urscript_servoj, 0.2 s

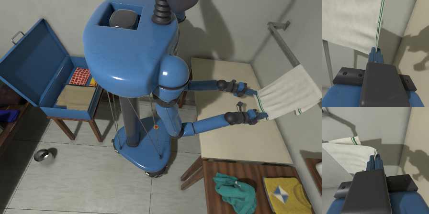R joints -12 11 102 -2 -22 91, 699 -82 473, 98 20 1, 1 0 -100, 6. L joints -11 9 102 0 -21 -90, 696 99 467, 98 -19 1, 1 0 -100, 2. Torso joints 570. Base. Camera 34 -632 1215, 5 58 -81, 99 6 10
servoj([-0.2157, 0.1840, 1.7801, -0.0272, -0.3865, 1.5964]) # right
rq_move(240) # right
servoj([-0.1880, 0.1607, 1.7879, -0.0004, -0.3681, -1.5684]) # left
rq_move(250) # left
set_torso([0.570])
set_base([0.000, 0.000, 0.0000])

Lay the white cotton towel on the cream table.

servoj([-0.2196, 0.1272, 1.8899, -0.0002, -0.5402, 1.5743]) # right
rq_move(255) # right
servoj([-0.1982, 0.1075, 1.8993, -0.0034, -0.5276, -1.5702]) # left
rq_move(255) # left
set_base([0.000, 0.000, -0.0001])
